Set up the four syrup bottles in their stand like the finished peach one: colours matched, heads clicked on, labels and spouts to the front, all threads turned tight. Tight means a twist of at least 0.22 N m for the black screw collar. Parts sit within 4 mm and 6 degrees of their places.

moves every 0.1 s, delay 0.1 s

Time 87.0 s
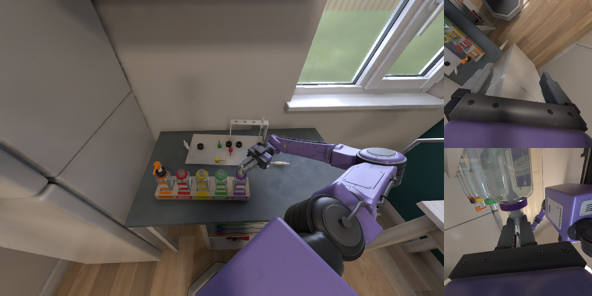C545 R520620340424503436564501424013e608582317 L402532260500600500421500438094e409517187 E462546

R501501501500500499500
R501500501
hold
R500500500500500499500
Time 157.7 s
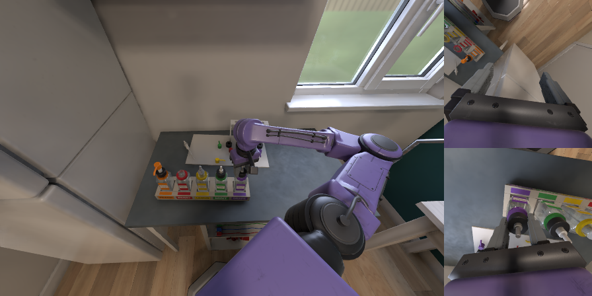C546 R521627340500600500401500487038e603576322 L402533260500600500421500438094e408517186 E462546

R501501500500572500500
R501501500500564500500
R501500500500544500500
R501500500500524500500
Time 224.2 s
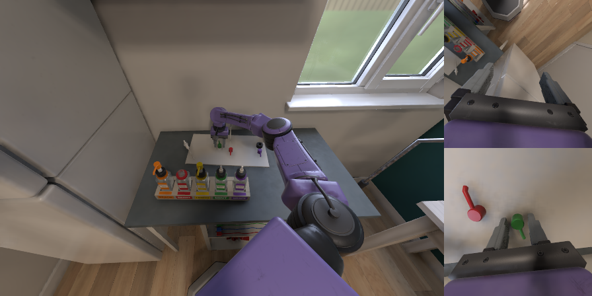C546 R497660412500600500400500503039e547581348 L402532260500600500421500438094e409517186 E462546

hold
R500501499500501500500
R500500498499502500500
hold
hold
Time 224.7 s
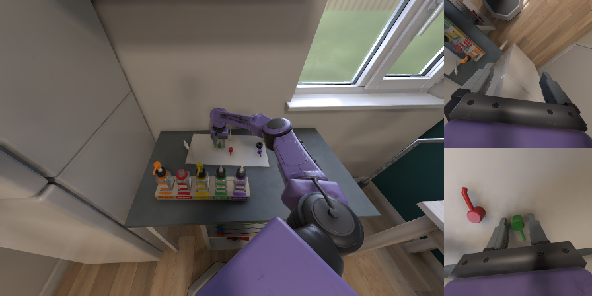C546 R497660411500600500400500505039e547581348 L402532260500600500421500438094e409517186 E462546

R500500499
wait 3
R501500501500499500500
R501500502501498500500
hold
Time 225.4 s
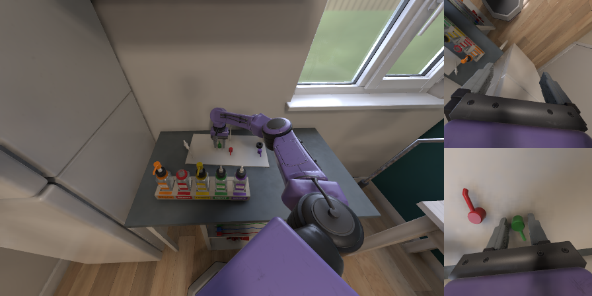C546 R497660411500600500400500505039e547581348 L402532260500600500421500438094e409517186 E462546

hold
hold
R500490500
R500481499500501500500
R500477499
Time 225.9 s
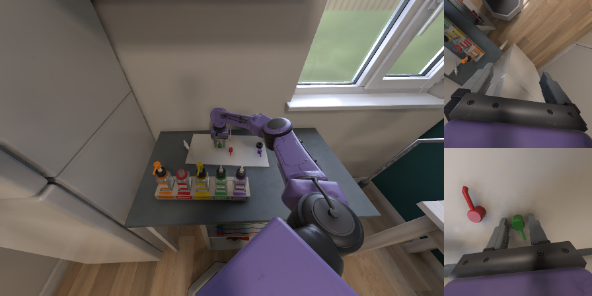C546 R497659411500600501400500503039e548580348 L402532260500600500421500438094e409517186 E462546

R500480499499502500500
R500486499
R500491500
R499495500e500501500
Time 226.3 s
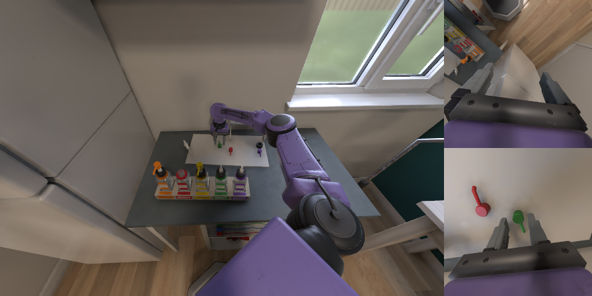C546 R497653411500600500400500505039e549577349 L402532260500600500421500438094e409517186 E462546

Re500502500
hold
hold
hold
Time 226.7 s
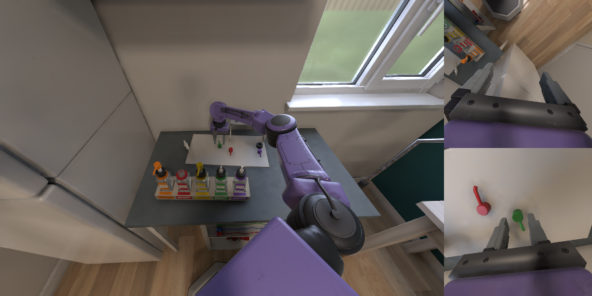C546 R497652411500600500400500505039e549578349 L402532260500600500421500438094e408517186 E462546

R501509501501499500500
R501518502501498500500
R501523501
R500521501500498500500
R499514500
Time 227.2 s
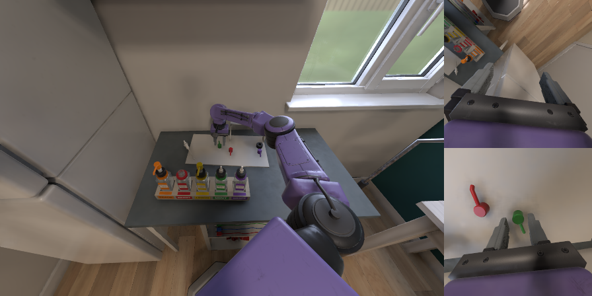C546 R497657412500600500400500504039e548580348 L402532260500600500421500438094e408517186 E462546

R500509500
hold
hold
hold
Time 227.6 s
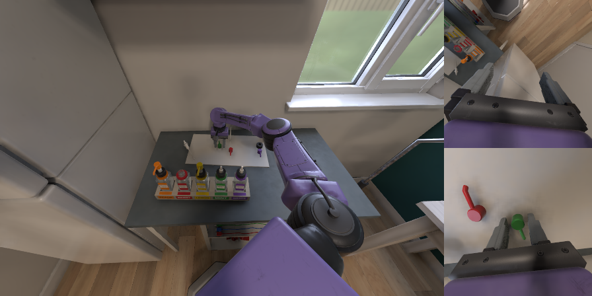C546 R497660412500600500400500503039e547581348 L402532260500600500421500438094e409517186 E462546

hold
R500500499500501500500
R500500498500502500500
hold
hold
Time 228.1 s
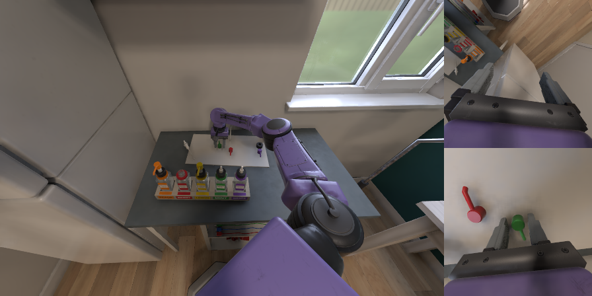C546 R497660411500600500400500504039e547581348 L402533260500600500421500438094e409517186 E462546

R500500499500501500500
hold
hold
hold
R500499500500500500460
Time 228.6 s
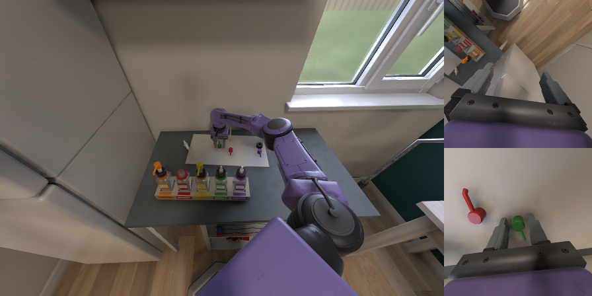C546 R497660411500600500400500505039e548581348 L402532260500600500421500438094e408517186 E462546

hold
hold
hold
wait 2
R500492497500497500500
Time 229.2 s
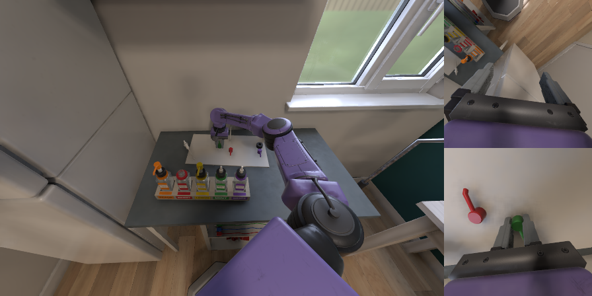C546 R497660411500600500400500505022e548581348 L402532260500600500421500438094e409517186 E462546

R500478493500491499500e514491499
R501462483500477499500e525484500
R501452469499459500500e538481497
R501450456499444500500e545481493
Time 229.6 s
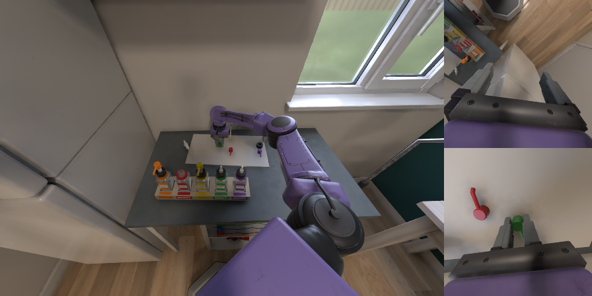C546 R497653408500600501400500491022e555577348 L402532260500600500421500438094e409517186 E462546

R502453449499435500500e543484492
R502458447499432499500e539488490
R502462447499431499500e534493490
R501464447499431499500
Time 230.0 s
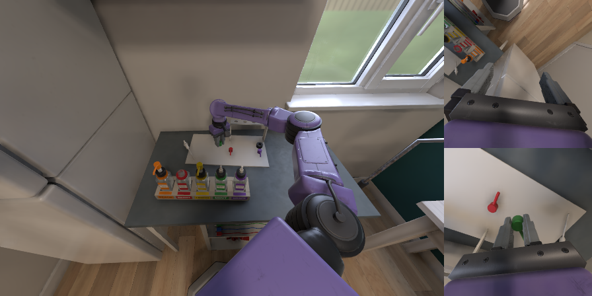C546 R498638392500600501430500429022e568572345 L402532260500600500421500438094e409517186 E462546

R502465447499431499500
R502465447499430499500
R502466447499430499500
R502466447499430499500e517497492
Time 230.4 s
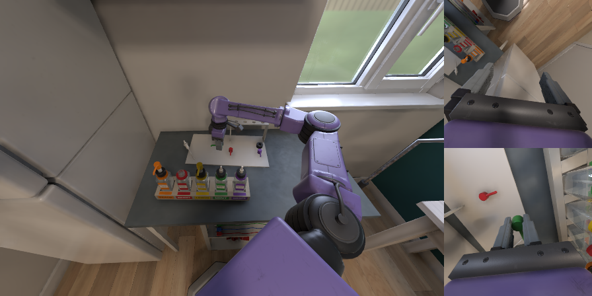C546 R499626375500600501500501400022e577570342 L402532260500600500421500438094e409517186 E462546

R502466447499431499500e514498493
R502467446499431499500e511497494
R502469446499431499500e510497495
R502475448499433499500
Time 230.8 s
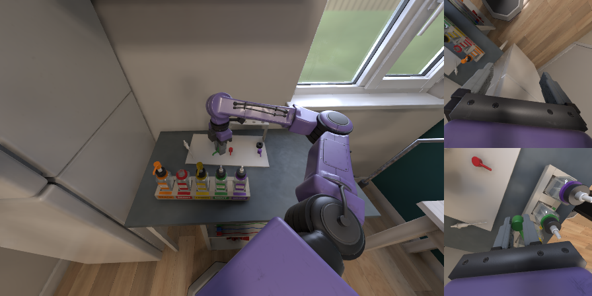C546 R499615358500600501570501429022e581569340 L402532260500600500421500438094e409517186 E462546

R502482452499437499500
R501492460499447500500
R501503472499462500500
R500509483498478500500
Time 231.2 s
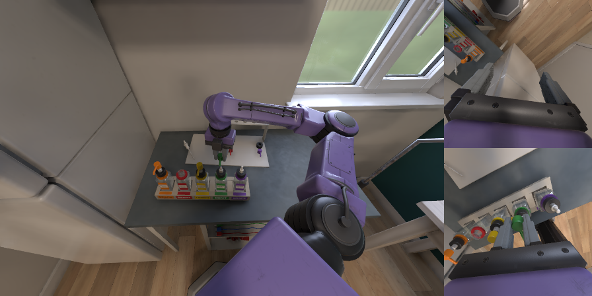C546 R500610345500600501598500482022e582569339 L402532260500600500421500438094e409517186 E462546

R500510492499490500500
R500507497
hold
hold
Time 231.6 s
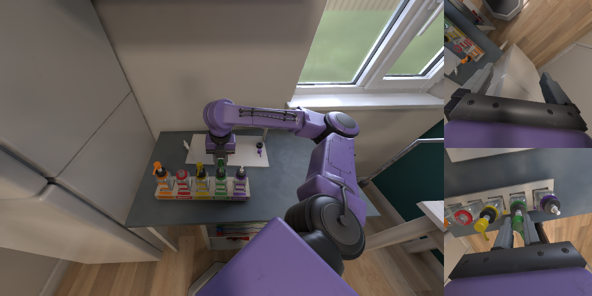C546 R500613340500600500600500502022e583570339 L402532260500600500421500438094e409517186 E462546

hold
hold
R500503500
R500506499500501500500
R501508498
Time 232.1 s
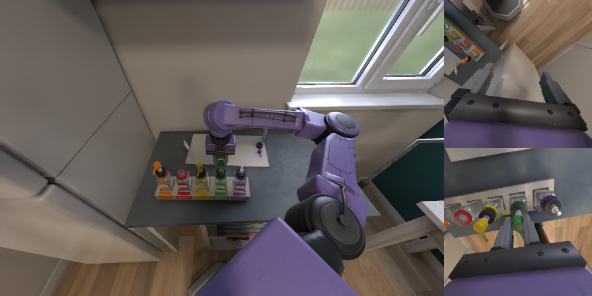C546 R500614340500600500600500502022e583570339 L402532260500600500421500438094e409517186 E462546

R501507499500502500500
R500505500500508500500
R500505500499514500500
R500506500499518500500
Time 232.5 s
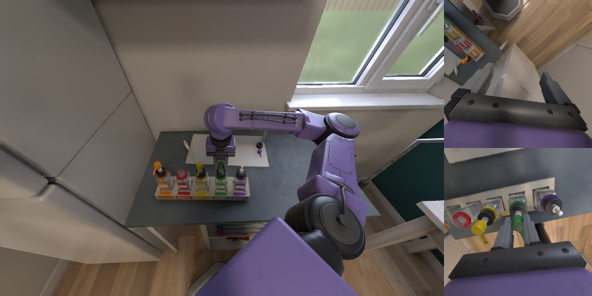C545 R500615340500600500600500495022e583570339 L402532260500600500421500438094e409517186 E462546

R500507500499517500500
R500514500500512499500
R500520500500507499500
R500521500
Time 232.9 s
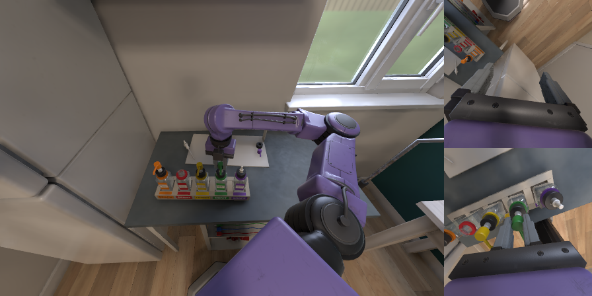C545 R500616341500600501598500479022e583570339 L402532260500600500421500438094e408517187 E462546

hold
hold
R500514500
R500505500
R500496500e499502501
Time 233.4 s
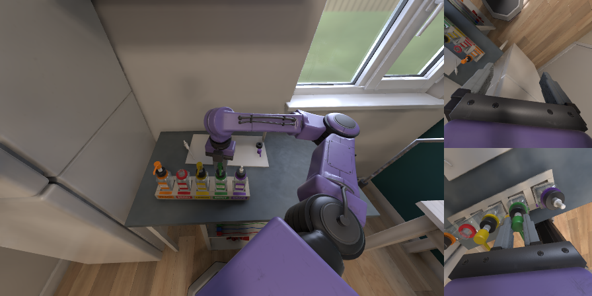C545 R500617341500600501598500478022e583570340 L402532260500600500421500438094e408517187 E462546

R500494500
R500493500
hold
hold
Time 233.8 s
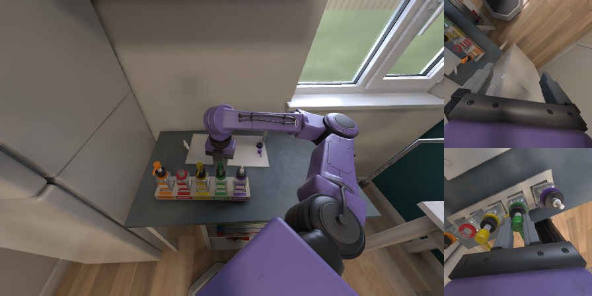C546 R500616340501600500598499478022e583570339 L402532260500600500421500438094e409517186 E462546

hold
R500499500
hold
hold
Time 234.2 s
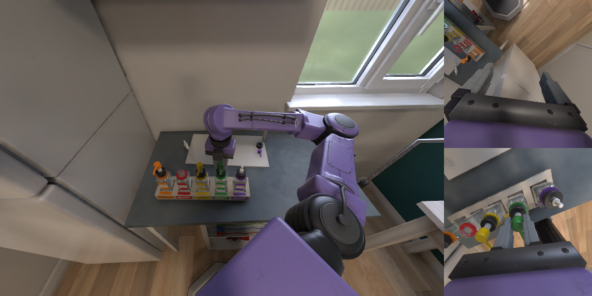C546 R500615340501600500598499478022e583570339 L402532260500600500421500438094e409517186 E462546

hold
R500502500
R500506500
hold
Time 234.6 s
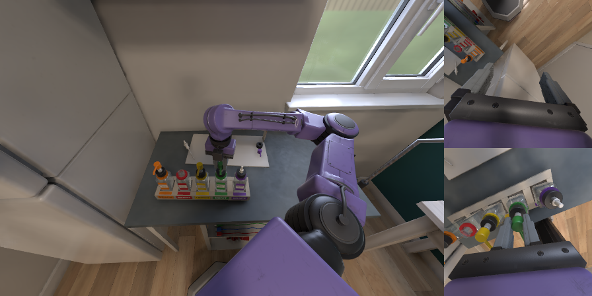C546 R500616340501600500598499478022e583571339 L402532260500600500421500438094e409517186 E462546

R500504500500500500511
hold
hold
hold
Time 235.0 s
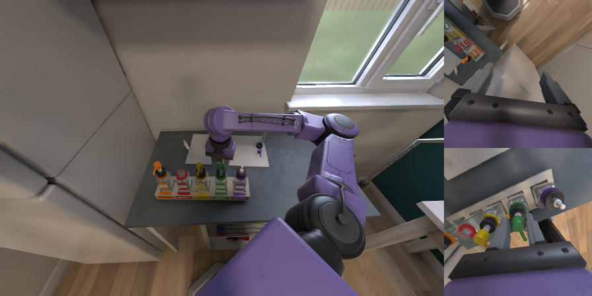C546 R500617340501600500598499478033e583571339 L402532260500600500421500438094e409517186 E462546

R500500500
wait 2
R501486500500501500500
R504472503500505500500
R513458514499517500500
R524456525498532499500
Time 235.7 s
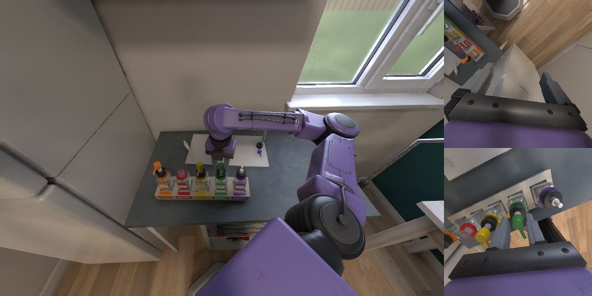C546 R501612341500600500597500476033e584569338 L402532260500600500421500438094e409517186 E462546

R535471537497546498500
R542493544496556497500
R546516547496561496500
R548530548496562495506
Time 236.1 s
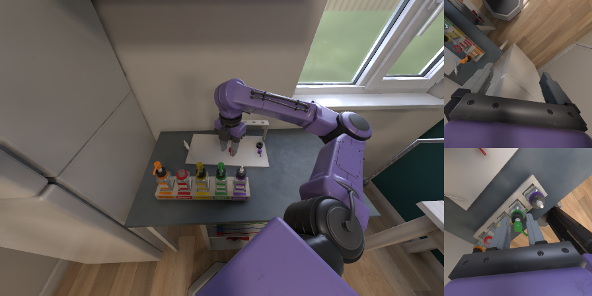C545 R510603351501600497579497438033e589568335 L402532260500600500421500438094e409517186 E462546

R548537549497562493500
R548540549497562492500
R548541549498562492500
R548542549498563491500
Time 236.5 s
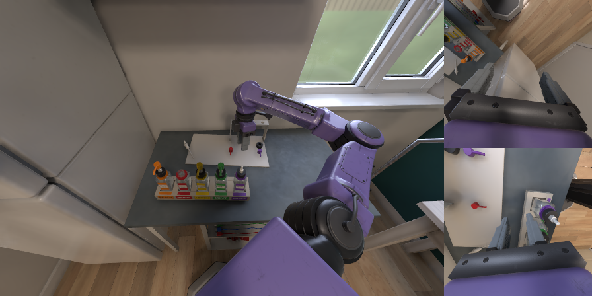C546 R527615368503599490511489401033e596572330 L402532260500600500421500438094e409517186 E462546

R548543549499562490500
R548544549499562489500
R547547548499561488500
R546550547500559488500e486505513
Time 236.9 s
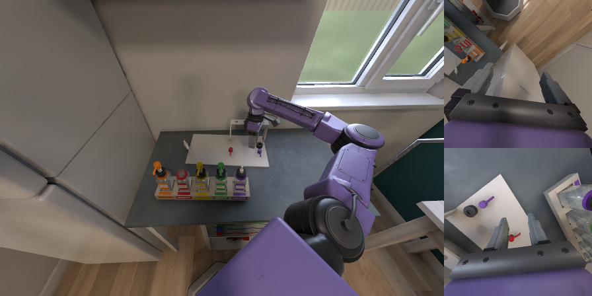C546 R542629384505599484443490418039e595573331 L402532260500600500421500438094e409517186 E462546

R539550540500550489500e483507514
R531548532501540491500
R520538521501526494500
R511528512
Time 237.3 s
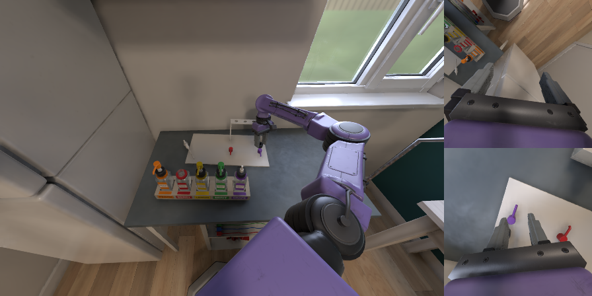C546 R554644397506598479408498461039e589575335 L402531260500600500421500438094e409517186 E462546

R504517505501506498500
R501510502
hold
hold
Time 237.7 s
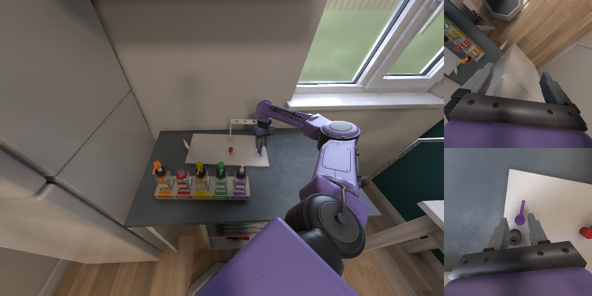C546 R556650399507598480405500469039e587575337 L402531260500600500421500438094e409517186 E462546

R499501500
hold
hold
hold
R499509499
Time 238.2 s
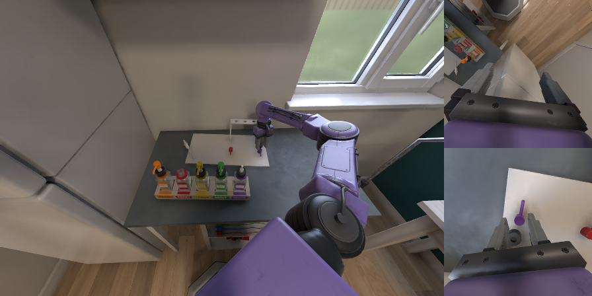C546 R556650399507598480405500469039e587575337 L402531260500600500421500438094e409517186 E462546

R499518498501500501500
R499523498
R500521498
R500514499500500500500
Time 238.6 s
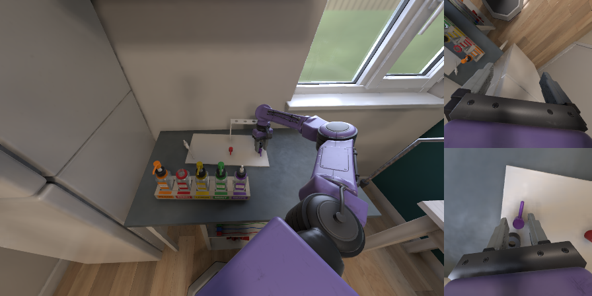C546 R556656399506598480405500469039e586576337 L402531260500600500421500438094e409517186 E462546

R500509499
hold
hold
hold
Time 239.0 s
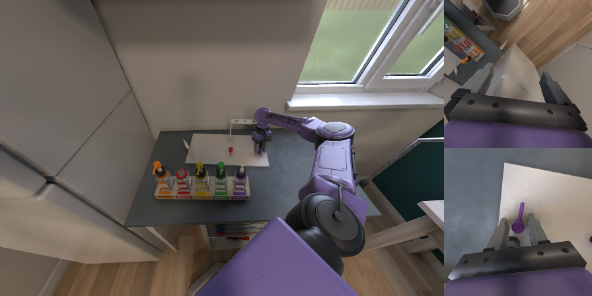C546 R556658398506598480405500469039e586577337 L402531260500600500421500438094e409517186 E462546

hold
R500500500500500500460
hold
hold
hold
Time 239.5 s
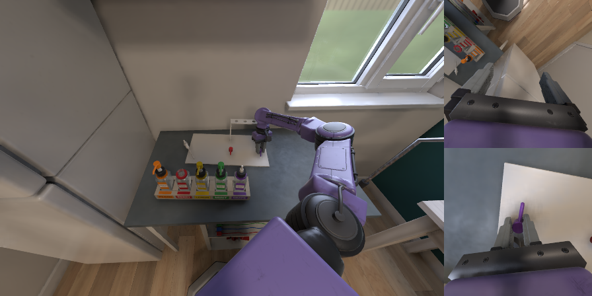C546 R556658398506598480405500469022e586577337 L402531260500600500421500438094e409517186 E462546

R499493499
R498480496
R492464486500498500500
R484450471500497500500
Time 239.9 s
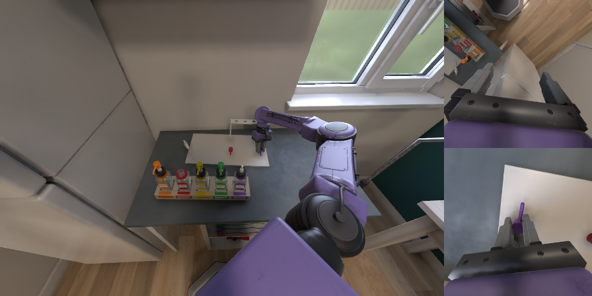C546 R555653397507598481405500469022e588576336 L402531260500600500421500438094e409517186 E462546

R475444456500495500500
R469443446500494500500
R466446441499493500500
R465449439499493500500
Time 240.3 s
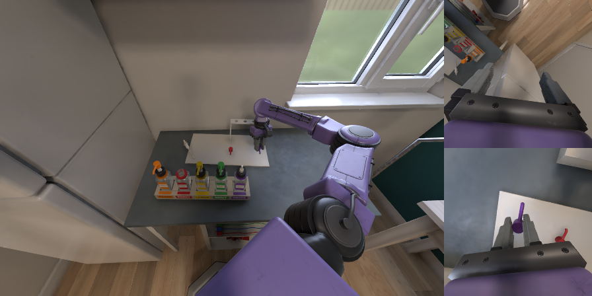C546 R546636382507598482407500463022e597575329 L402531260500600500421500438094e409517187 E462546

R465450438498493500500
R465451437499493500500
R464452436499493500500
R463454435499493499500
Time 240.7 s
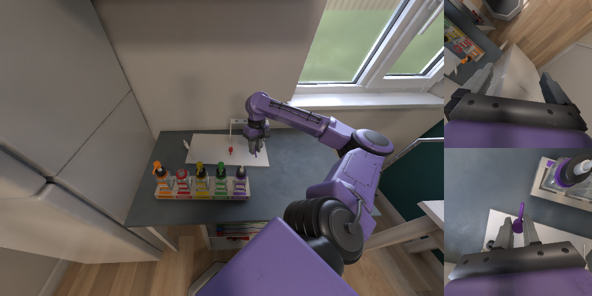C546 R535619362509598483410500456022e600575326 L402531260500600500421500438094e409517186 E462546

R464460437498493499500
R467470442498493499500
R474484453498494500500
R483498468
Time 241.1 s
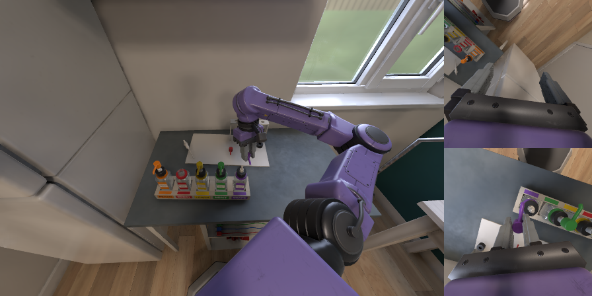C546 R524609343511598483414501449022e597571329 L402531260500600500421500438094e409517186 E462546

R491506482
R496508492
R498506497
hold
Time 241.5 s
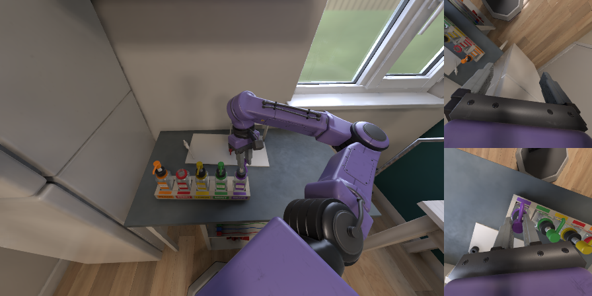C546 R522610338511598482415500448022e596571329 L402531260500600500421500438094e409517186 E462546

hold
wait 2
R500504501
R500507501500501500500
R500509501
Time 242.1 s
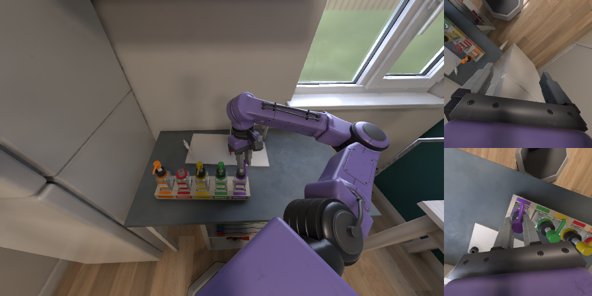C546 R522611338511598482415500448022e597571329 L402531260500600500421500438094e409517186 E462546

R500508500500502500500
R499505499500507500500
R499505499500513500500
R499505499500517500500
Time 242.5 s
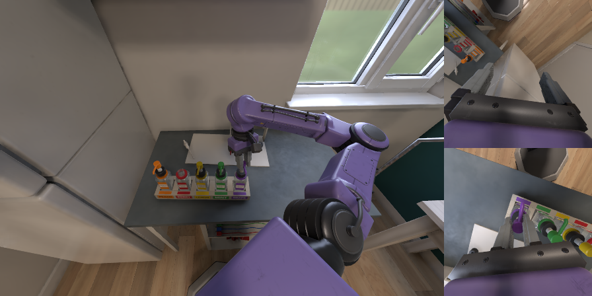C545 R522613339510598482412500452022e597572329 L402531260500600500421500438094e409517187 E462546

R499506500500518500500
R500512499500513500500
R500519500
R500519500
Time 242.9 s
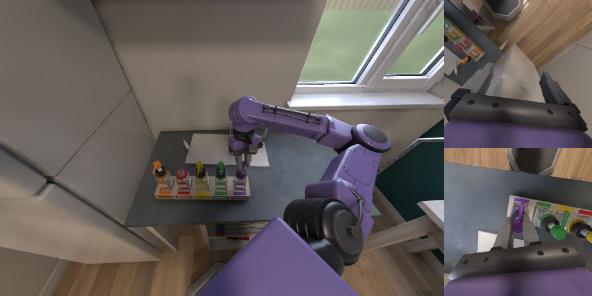C545 R521614339506598481405500468022e598573328 L402531260500600500421500438094e409517187 E462546

R501516500
hold
R501513500
R501503500
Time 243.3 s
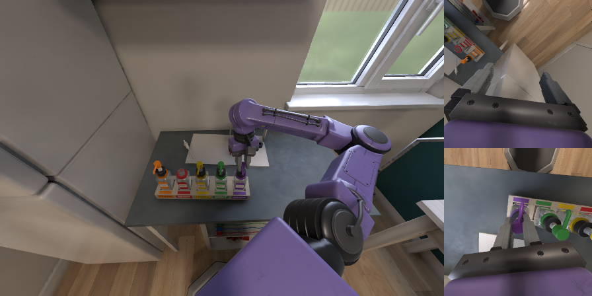C545 R521616339506598482405500469023e598573329 L402532260500600500421500438094e409517187 E462546

R501495500
R501492500
R500491499
R500493499
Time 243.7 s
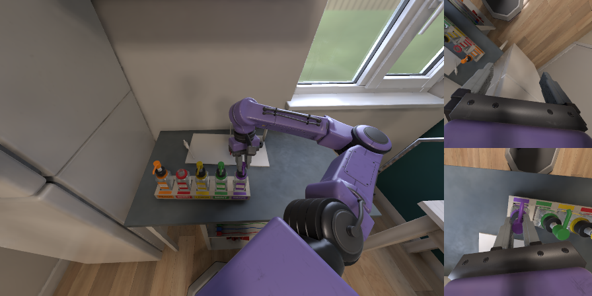C546 R521614338506598480405500469022e598573327 L402531260500600500421500438094e409516186 E462546

hold
hold
hold
R500503500
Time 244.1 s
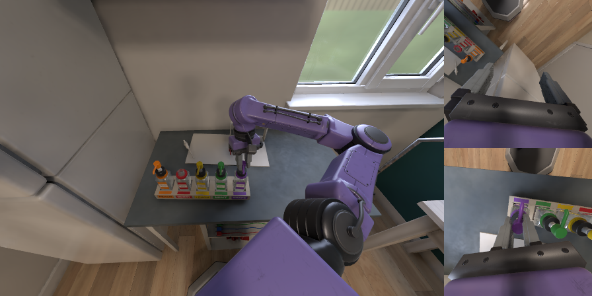C546 R521613338506598480405500469022e598573328 L402531260500600500421500438094e409516186 E462546

R500506500
R500506499
R500504499500500500511
R500501500
